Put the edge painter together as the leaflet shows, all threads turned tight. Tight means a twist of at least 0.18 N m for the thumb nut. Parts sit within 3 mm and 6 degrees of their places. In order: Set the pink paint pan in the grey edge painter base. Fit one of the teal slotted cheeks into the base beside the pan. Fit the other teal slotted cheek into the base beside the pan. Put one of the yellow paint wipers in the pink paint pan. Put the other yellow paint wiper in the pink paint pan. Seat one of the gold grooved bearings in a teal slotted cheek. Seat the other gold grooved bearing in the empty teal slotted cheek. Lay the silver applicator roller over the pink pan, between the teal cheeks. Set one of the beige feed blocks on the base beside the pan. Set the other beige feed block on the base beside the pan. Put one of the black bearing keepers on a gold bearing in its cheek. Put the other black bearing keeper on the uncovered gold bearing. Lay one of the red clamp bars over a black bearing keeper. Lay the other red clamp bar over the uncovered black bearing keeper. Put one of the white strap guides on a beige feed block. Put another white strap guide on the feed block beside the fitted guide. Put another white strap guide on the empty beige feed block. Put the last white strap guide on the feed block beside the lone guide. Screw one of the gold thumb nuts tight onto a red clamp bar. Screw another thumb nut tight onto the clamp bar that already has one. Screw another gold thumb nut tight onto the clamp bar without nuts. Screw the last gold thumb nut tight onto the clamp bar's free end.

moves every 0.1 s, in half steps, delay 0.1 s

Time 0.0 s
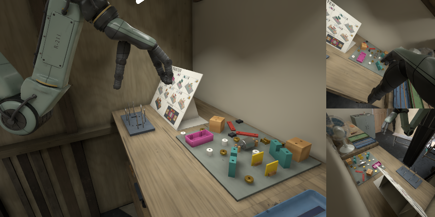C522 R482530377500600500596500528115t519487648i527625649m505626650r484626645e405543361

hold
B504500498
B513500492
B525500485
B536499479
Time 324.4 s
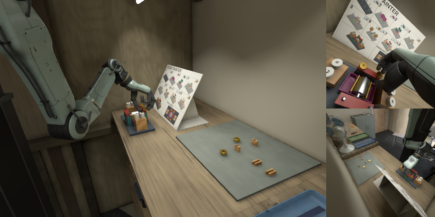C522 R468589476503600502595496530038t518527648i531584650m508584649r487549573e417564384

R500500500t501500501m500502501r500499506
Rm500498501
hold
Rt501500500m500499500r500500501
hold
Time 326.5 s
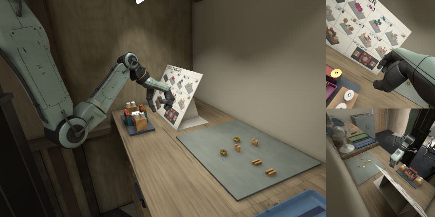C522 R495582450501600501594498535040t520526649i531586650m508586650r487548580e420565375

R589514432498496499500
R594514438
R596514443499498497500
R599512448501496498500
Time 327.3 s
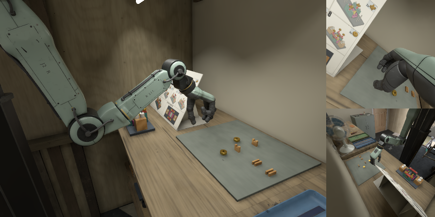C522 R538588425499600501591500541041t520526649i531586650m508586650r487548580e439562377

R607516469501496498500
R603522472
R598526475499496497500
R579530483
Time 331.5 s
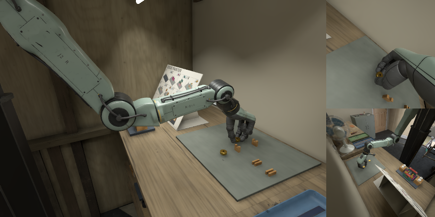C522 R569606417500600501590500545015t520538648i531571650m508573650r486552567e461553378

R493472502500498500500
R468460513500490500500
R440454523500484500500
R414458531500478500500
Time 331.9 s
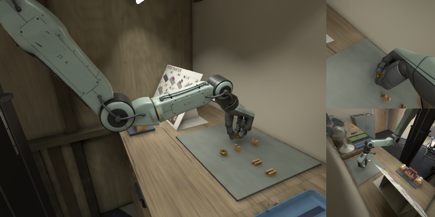C522 R565600419500600501587499549015t520538648i531571650m508573650r486552567e457555377

R397466540501472503500
R391474545501468503500
R391480545501468503500
R388482546501470504500
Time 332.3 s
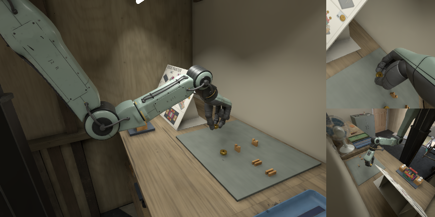C522 R542592428501600501575499566015t520538648i531571650m508573650r486552567e443561376

R388482546501470504500
R390482548501468504500
R391484551501468504500
R391484551501468504500
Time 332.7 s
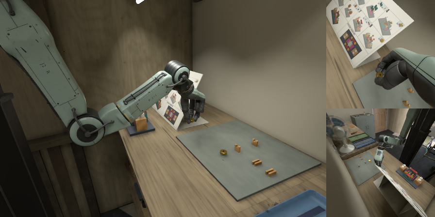C522 R518588438499600501558499581015t520538648i531571650m508573650r486552567e432564375

R392482553501468503500
R394482556501470503500
R394482556501470504500
R395482559501468504500
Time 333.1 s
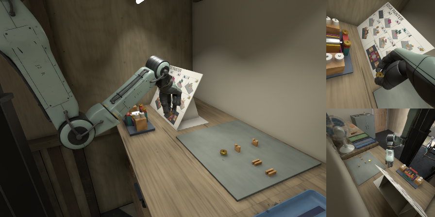C522 R494584450499600501538500593015t520538648i531571650m508573650r486552567e425565375

R396482561501468503500
R396484561501470503500
R396484561501470504500
R397484564501468504500
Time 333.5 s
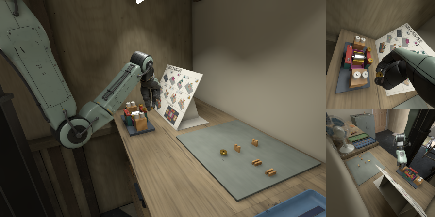C522 R474581461498600500518500598015t520538648i531571650m508573650r486552567e423565376

R399486566501468504500
R402494563501470503500
R409502559501474503500
R428516546501480503500
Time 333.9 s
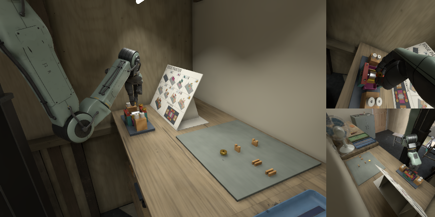C522 R450578476497600499492501600015t520538648i531571650m508573650r486552567e422564383

R452526531501484503500
R476528515
R494524506
R500514500
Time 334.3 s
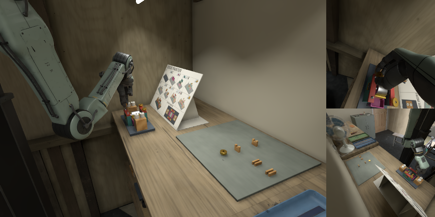C522 R441583482496600498483501599015t520538648i531571650m508573650r486552567e421564384

hold
R500500500502500501500
hold
Rt500514496i498492497
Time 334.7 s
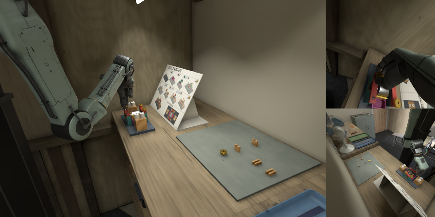C522 R441585482496600499483500599015t520538648i531571650m508573650r486552567e421564383

hold
hold
hold
R499502502498500499500
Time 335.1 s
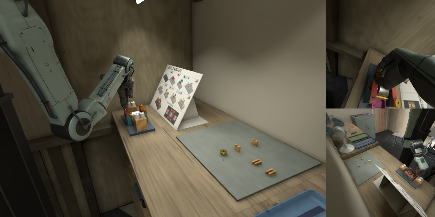C522 R441585482495600500483500599015t519538648i531570649m508573650r486552567e421564383

R499504504
R499506502
R500508500
R500508500
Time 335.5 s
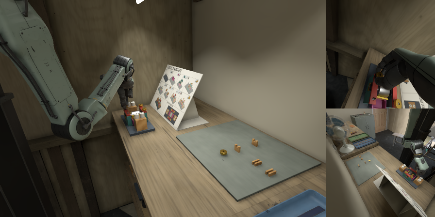C522 R441586483496600499483501599015t519538648i531570649m508573650r486552567e421564383

R500506500
R500506500
hold
R500502500
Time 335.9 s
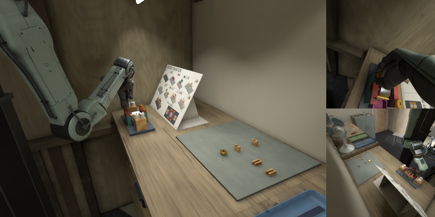C522 R441588483496600499483501599015t519537648i531570649m508573650r486552567e420564383

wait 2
Rt501507499i499496499m500496499
R502502501t500499500i500499500m500499500
Ri500501500m500501500
hold
Rt500500499i500501500m500502500
Rt500499500i500501500
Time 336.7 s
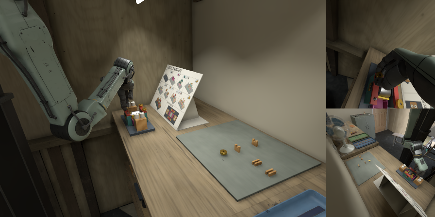C522 R441588483496600499483501599019t519535648i531572650m508575650r486552567e420564383

R500500500t500496500i500504500m500505500
R496498494i500505500m500504500
R477498474505500497500t500498500m500502500
R465500457511500493500t500501500i500503500m500501500r500498505
R495500475506498494500
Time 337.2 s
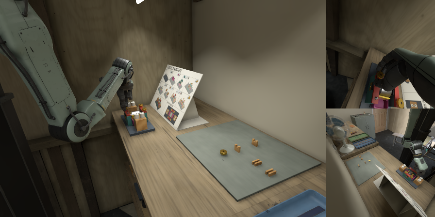C522 R438588480497600502483498599030t519532648i531577650m508585652r486552567e417566376

R538502500501494498500m500491497r500498505
R565502506500494500500m500486496
R566502504500496500500m499485495
R527500528498496499500m500491497
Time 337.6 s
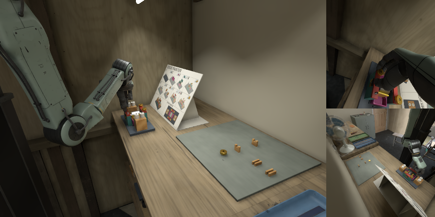C522 R445587480499600504479496598032t519533649i534589651m508579650r487550573e420565380

R478498550498494499500i497487497m500500501
R457496536501494498500i498493499m500504502
R458500507501494498500i499499500r500499503
R457500497500494500500i500502501r500499504
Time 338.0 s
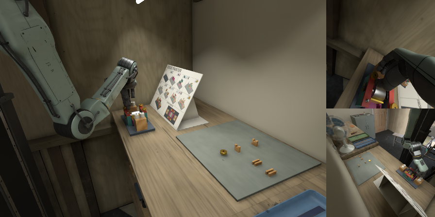C522 R442587487500600503475497597029t514529649i530576649m508578650r487549573e421564384

R459500495501494503500t508507500
R476502465501494503500t509512499
R497502436500494500500t506513498
R527502461500494500500t501504499r500500501
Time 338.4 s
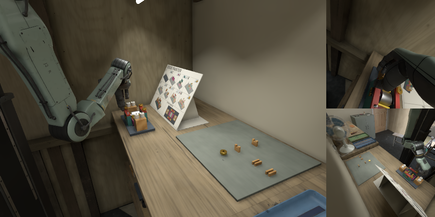C522 R436588481499600503471497596026t521534649i530578650m508579650r487549577e418565377

R552500502500494500500t499499500
R570504517498494499500t498497501m499492498r500500501
R569504514498496499500m499487497
R526502531498498499500m500492497
